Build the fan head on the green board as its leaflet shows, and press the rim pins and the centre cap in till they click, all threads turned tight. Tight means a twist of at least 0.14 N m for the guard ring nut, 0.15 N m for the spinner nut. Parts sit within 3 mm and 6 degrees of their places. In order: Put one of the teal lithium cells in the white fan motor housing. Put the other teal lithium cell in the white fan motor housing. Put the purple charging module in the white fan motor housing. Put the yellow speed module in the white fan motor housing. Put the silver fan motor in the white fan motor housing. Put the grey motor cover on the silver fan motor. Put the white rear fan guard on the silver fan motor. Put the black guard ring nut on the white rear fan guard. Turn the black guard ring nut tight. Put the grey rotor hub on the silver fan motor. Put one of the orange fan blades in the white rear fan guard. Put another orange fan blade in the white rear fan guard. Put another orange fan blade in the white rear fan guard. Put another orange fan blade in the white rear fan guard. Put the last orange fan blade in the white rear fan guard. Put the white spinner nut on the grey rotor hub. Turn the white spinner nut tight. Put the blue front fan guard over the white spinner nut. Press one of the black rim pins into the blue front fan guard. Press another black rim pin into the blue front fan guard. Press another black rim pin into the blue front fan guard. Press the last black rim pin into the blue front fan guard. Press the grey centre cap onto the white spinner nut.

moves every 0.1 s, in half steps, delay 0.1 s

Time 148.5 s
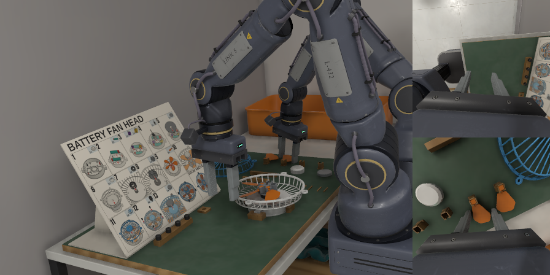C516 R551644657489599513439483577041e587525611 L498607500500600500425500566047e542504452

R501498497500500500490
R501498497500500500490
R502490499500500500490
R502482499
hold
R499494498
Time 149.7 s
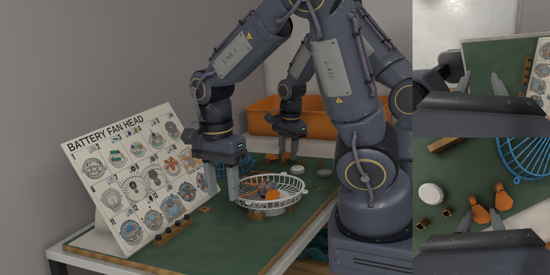C516 R551641657489599513439483577039e588523609 L498607500500600500425500566047e542504452

R500436489502500499500e525466473
R497438473503500497500
R487450440503500492500
R477464409505498487500
R473478390508498483500
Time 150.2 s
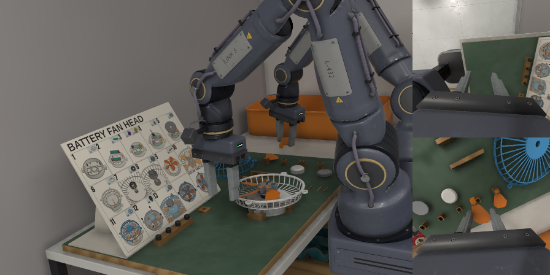C516 R548627645494599516437484576039e590513597 L498607500500600500425500566047e542504452

R473486385508498483500
R473488385506498484500
R472488383506496484500
R473488385506496484500
R472488383505498482500e473500429
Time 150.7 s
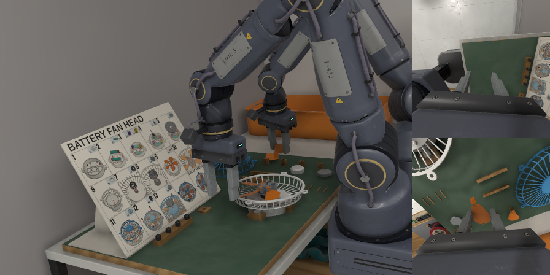C516 R540624614508597522433489574039e581509574 L498607500500600500425500566047e542504452

R472488383505498482500
R471488386506496484500
R473488390504496485500
R478492401504498485500
R484506430
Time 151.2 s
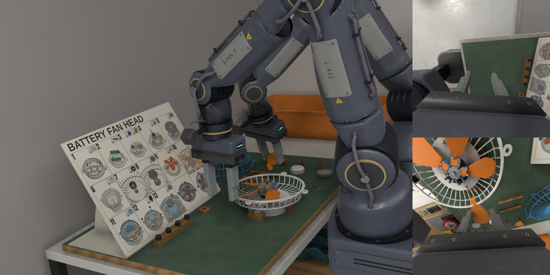C516 R532621585522593528431495572039e575512556 L498607500500600500425500566047e542505452

R491518460502500495500
R498516486
hold
R503500501498500501500
hold
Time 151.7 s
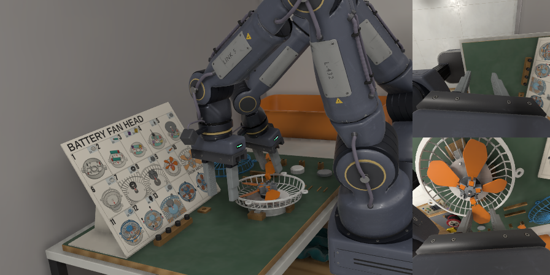C516 R531624580525593528430497572039e571514553 L498607500500600500425500566047e542505452

hold
R503502503496500495500
R503506503491502489500
R503508503
R503508501
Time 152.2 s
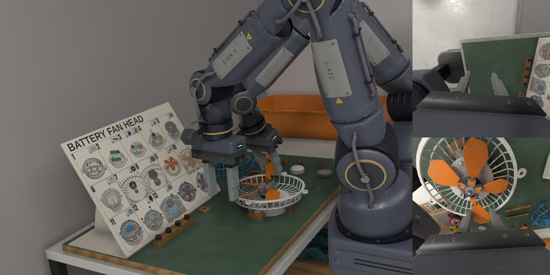C516 R531625580530592524431503572039e569516555 L498608500500600500425500566047e542505452

R502506499500500500500
R498502501
R496500502500494500500
R496500502498488501500
R496502500497484508500
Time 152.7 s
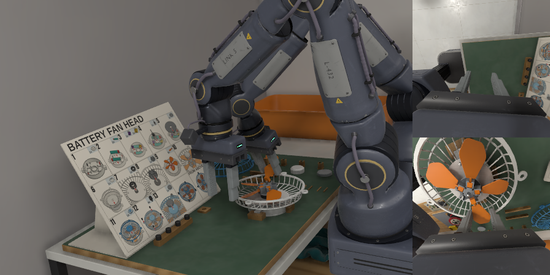C516 R530626580529592525428504569039e568516555 L498608500500600500425500566047e542505452

R494504501497482517500
R495506502493480523500
R496506502488480527500
R496508500486480528500
R496508500485482526500
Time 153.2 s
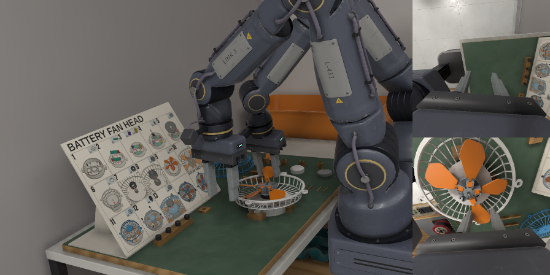C516 R528628581505598521417492556039e576511560 L498607500500600500425500566047e542505452

R496508502483486521500
R498506501484490514500
R498504501490494507500
hold
hold
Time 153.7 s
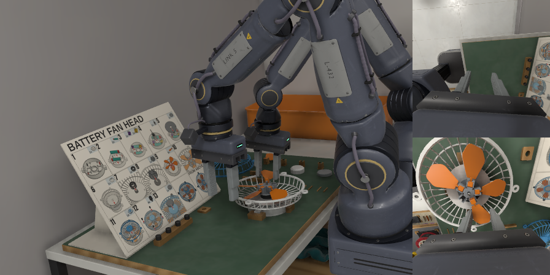C516 R527629581493599511414489550039e579509569 L498607500500600500425500566047e542505452

hold
R498502501501488502500
R492508501503474501500
R489510500503470501500
R488510499500468500500
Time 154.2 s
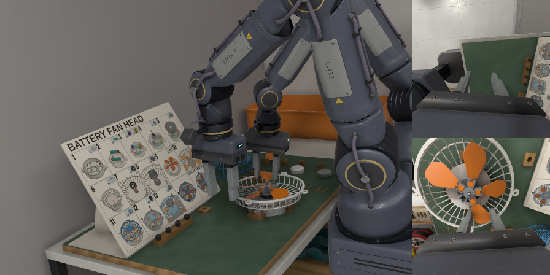C516 R526631582491599511408488536039e578510570 L498607500500600500425500566047e542505452

R488508499500468500500
R488506499500470500500
hold
R500498500498494501500
R502498499
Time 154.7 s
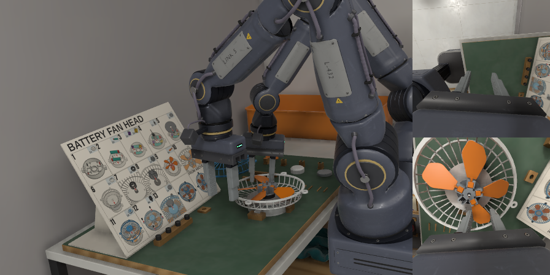C516 R523632581489599509402488518039e577512574 L498607500500600500425500566047e542505452

hold
hold
hold
R502498499502500499510
R502498499500500500508
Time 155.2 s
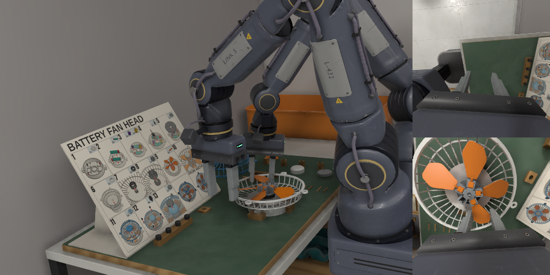C516 R523632581489599509402488517039e577512574 L498607500500600500425500566047e542505452

hold
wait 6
R503500501
hold
hold
hold
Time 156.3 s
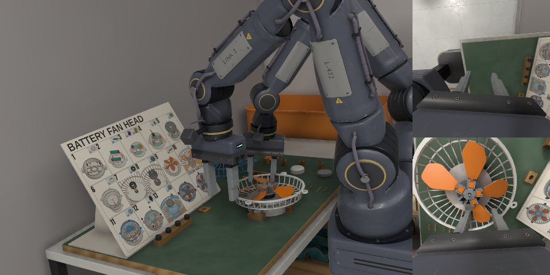C516 R523632581489599508402488518047e577512574 L498607500500600500425500566047e542505452

R503468501
R504440509501502502500
R511440543501510502500
R519460581500520500500
R524486612498528501500
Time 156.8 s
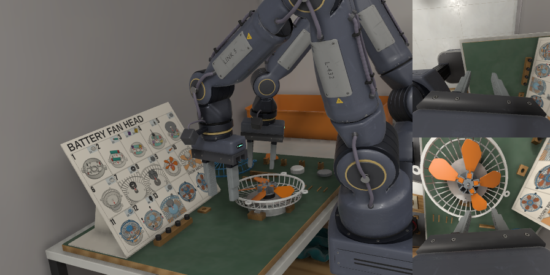C516 R525621590489599510404487525047e586508577 L498607500500600500425500566047e542505452

R525508625497530503500e511510554
R526520633500532504500e502518558
R527520628500532504500
R527520630500532504500
R527518628500532504500
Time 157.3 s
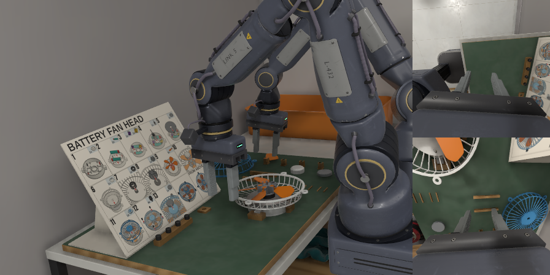C516 R532625624489599511415485551047e588512592 L498607500500600500425500566047e542504452

R527520630499532503500
R527520630497532503500
R525518625500530504500
R524520617500528504500
R517526582500520504500
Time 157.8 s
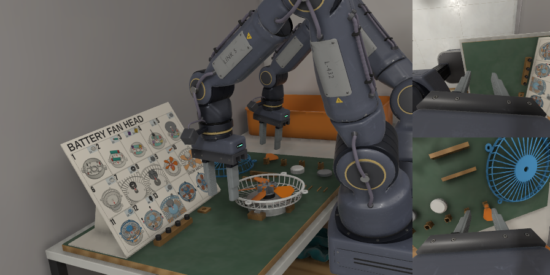C516 R538631658489599512434484573047e586522607 L498607500500600500425500566047e542504452

R510530546501512502500
R504518518
R501504502
R501498497
hold
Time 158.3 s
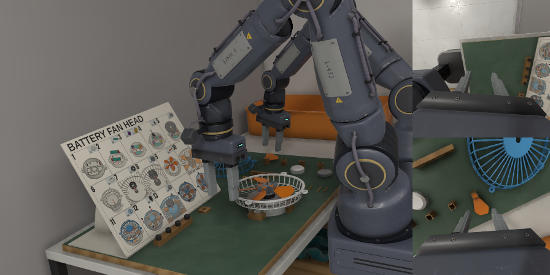C516 R540635664489599513438483576047e584526610 L498607500500600500425500566047e542504452

hold
hold
hold
R501498497
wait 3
R496522502500502500500
R494544505500504500500
R495546504500504500500
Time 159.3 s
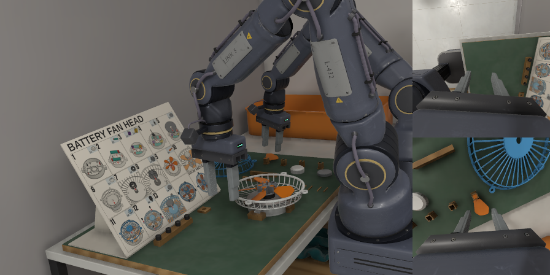C516 R539638664489599513438483577047e582529612 L498607500500600500425500566047e542504452

R497532503
R501514502
hold
hold
R500500500501500502460
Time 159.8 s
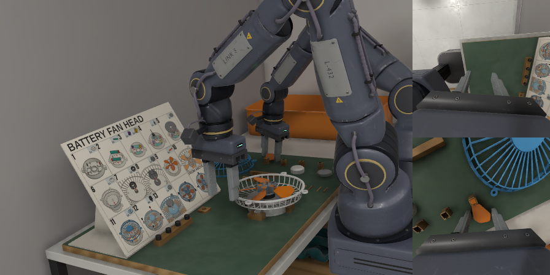C516 R538644665489599513439483578047e580532613 L498607500500600500425500566047e542504452

R500500500501500502460
R500500500500500500460
hold
R502500499501500502460
R501498497501500502490
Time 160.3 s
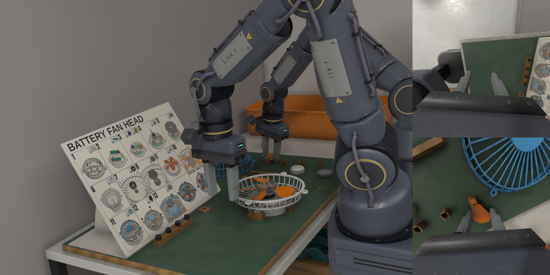C516 R538644665489598513439483578039e580532613 L498607500500600500425500566047e542504452

R502498499500500500490
R502490499500500500490
R502482499
hold
R501494497
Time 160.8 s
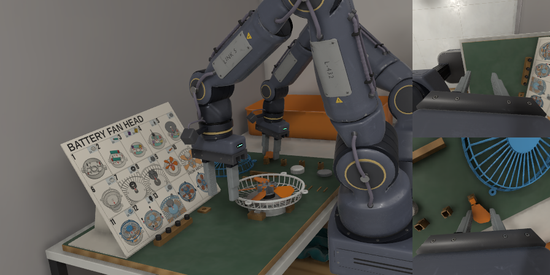C516 R538642665489598513440482578039e581531613 L498607500500600500425500566047e542504452

hold
hold
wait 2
R502472499
R501446497
R501430482499502498500
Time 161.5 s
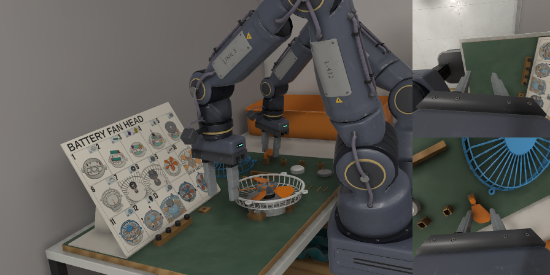C516 R538637665488598513440482578039e583528611 L498607500500600500425500566047e542504452

R503434462499506494500
R502450425500514489500e500458445
R500472388498520486500
R500484368498524481500
R500486368498524481500
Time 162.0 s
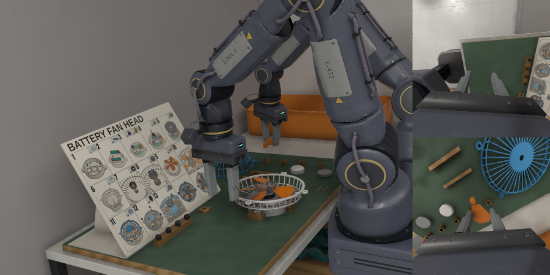C516 R538626643500599513449489585039e582517595 L498607500500600500425500566047e542505452

R501488366498524481500
R504488367501524482500
R502488368501524482500
R500488368501524482500
R501488366503524481500
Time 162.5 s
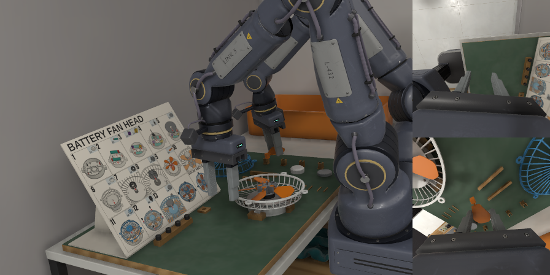C516 R538623608519598511468495595039e576512573 L498607500500600500425500566047e542505452

R502488368504524480500
R502488372503524483500
R502490381504522485500e482510420
R503504413503514488500e477518423
R503518453501508493500e474522442
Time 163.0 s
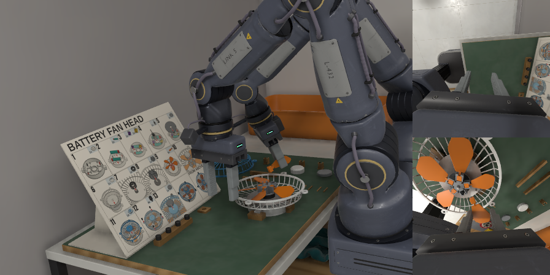C516 R538621577536593510485495599039e572514552 L498607500500600500425500566047e542504452

R501518482e482516471
hold
hold
hold
hold
hold
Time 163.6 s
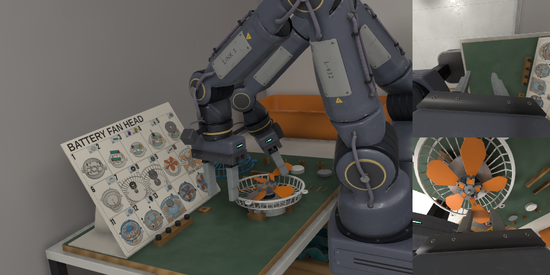C516 R537623574537593509487495599039e569516548 L498608500500600500425500566047e542504452

R503500503
hold
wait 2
R501502502498498501500
R502506504497496499500
R502508504497498499500
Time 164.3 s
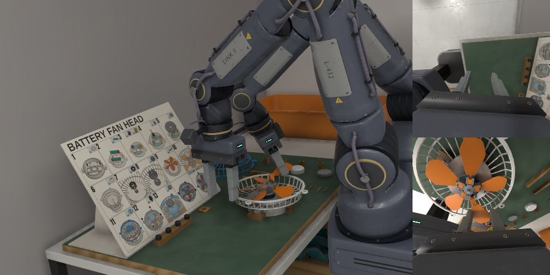C516 R537624575536593509486496599039e569516549 L498607500500600500425500566047e542504452

R501508502
hold
R501502502
R499500503500494500500
R496500506501488502500
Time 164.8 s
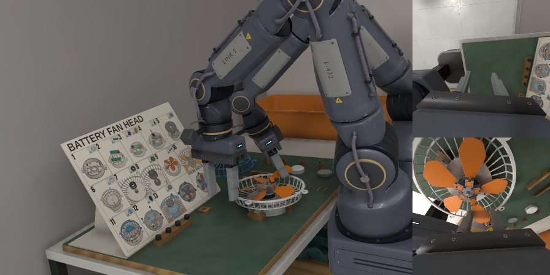C516 R537626575537593509485497599039e568517549 L498607500500600500425500566047e542504452

R496500506503484507500
R498502505505480515500
R498506505506478524500
R498508505506480528500
R498508505504482529500
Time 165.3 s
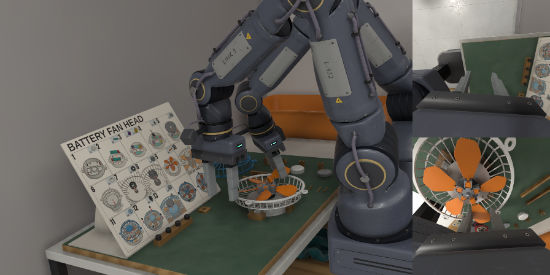C516 R536627577523596518469490595039e574513547 L498607500500600500425500566047e542504452

R498508505502482530500
R498508505498484525500
R500508504496488520500
hold
R501500502
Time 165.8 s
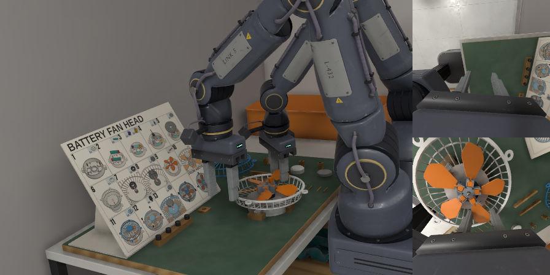C516 R535629578499598519460482590039e580509550 L498608500500600500425500566047e542504452

R503498501500500500500
hold
hold
R501502502501494502500
R498506505501482502500
